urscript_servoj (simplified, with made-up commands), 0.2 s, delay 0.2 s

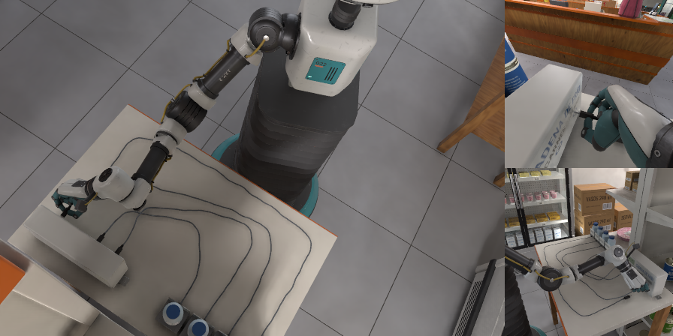R joints 32 33 61 -15 -77 112, 517 -639 44, 46 -20 -87, -41 -91 0, 2, tips 17 34 106, 18 57 108, 7 45 63, -10 43 56, -22 42 50. Torso joints 390. Base. Camera 868 -268 1399, -40 9 -91, -14 98 16
servoj([0.5626, 0.5696, 1.0715, -0.2590, -1.3503, 1.9517])
rq_move(250)
set_thumb([0.017, 0.034, 0.106])
set_index([0.018, 0.057, 0.108])
set_middle([0.007, 0.045, 0.063])
set_ring([-0.010, 0.043, 0.056])
set_little([-0.022, 0.042, 0.050])
set_torso([0.390])
set_base([0.000, 0.000, 0.0000])

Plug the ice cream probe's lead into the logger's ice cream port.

servoj([0.5996, 0.5565, 1.0222, -0.2784, -1.3303, 1.9460])
rq_move(255)
set_thumb([0.021, 0.061, 0.087])
set_index([0.024, 0.032, 0.088])
set_ring([-0.010, 0.043, 0.057])
set_little([-0.021, 0.042, 0.051])
set_base([0.000, 0.000, 0.0001])
